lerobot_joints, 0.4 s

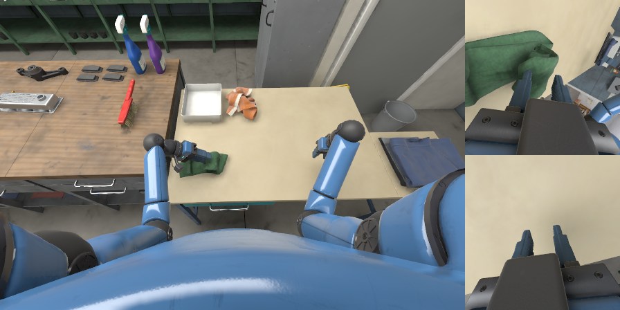R joints 29 8 111 3 -110 -16, 454 -405 901, 17 -3 -99, -19 -98 0, 35. L joints 6 7 95 51 -101 5, 482 90 881, 3 -76 -65, -1 -65 76, 35. Torso joints 688. Base. Camera 96 -4 1596, 48 -3 -88, -6 -100 0
{"right_j1.pos": 28.5, "right_j2.pos": 8.1, "right_j3.pos": 111.2, "right_j4.pos": 3.3, "right_j5.pos": -109.8, "right_j6.pos": -16.0, "right_grip.pos": 37, "left_j1.pos": 6.4, "left_j2.pos": 6.6, "left_j3.pos": 95.3, "left_j4.pos": 50.8, "left_j5.pos": -100.8, "left_j6.pos": 4.8, "left_grip.pos": 37, "t1.pos": 688.0, "forward.pos": 0.0, "left.pos": 0.0, "turn_left.pos": 0.0}

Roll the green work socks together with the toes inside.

{"right_j1.pos": 28.5, "right_j2.pos": 8.1, "right_j3.pos": 111.2, "right_j4.pos": 3.3, "right_j5.pos": -109.8, "right_j6.pos": -16.0, "right_grip.pos": 37, "left_j1.pos": 1.4, "left_j2.pos": 4.8, "left_j3.pos": 104.9, "left_j4.pos": 37.5, "left_j5.pos": -100.2, "left_j6.pos": 11.4, "left_grip.pos": 50, "t1.pos": 688.0, "forward.pos": 0.1, "left.pos": 0.0, "turn_left.pos": 0.0}
